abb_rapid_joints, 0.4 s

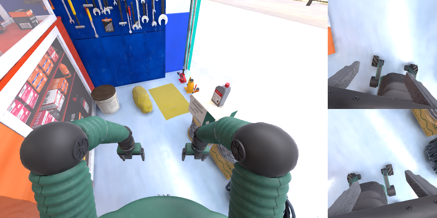R joints -9 24 -4 127 3 29 3, 403 -167 747, 0 0 -100, 0 -100 0, 100. L joints -1 24 4 127 -3 29 6, 404 172 747, 0 0 -100, 0 -100 0, 100. Torso joints 491. Base. Head 0 47. Camera 115 -3 1478, 68 0 -73, 0 -100 0
T_ROB_R: MoveAbsJ [-8.8,23.6,-3.8,126.7,2.9,29.5,2.9], vmax, fine, tool0;
T_ROB_R: g_MoveTo 100.2;
T_ROB_L: MoveAbsJ [-0.6,23.8,3.6,126.6,-2.6,29.4,6.4], vmax, fine, tool0;
T_ROB_L: g_MoveTo 100.3;
Set_torso [491.0];
Set_base [0.0,0.0,0.0];
Set_head [0.1,47.1];

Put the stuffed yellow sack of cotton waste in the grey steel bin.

T_ROB_R: MoveAbsJ [-8.8,23.3,-3.8,127.1,2.9,29.2,3.0], vmax, fine, tool0;
T_ROB_L: MoveAbsJ [-0.6,23.5,3.6,126.9,-2.7,29.3,6.5], vmax, fine, tool0;
Set_base [47.1,-28.8,6.4];
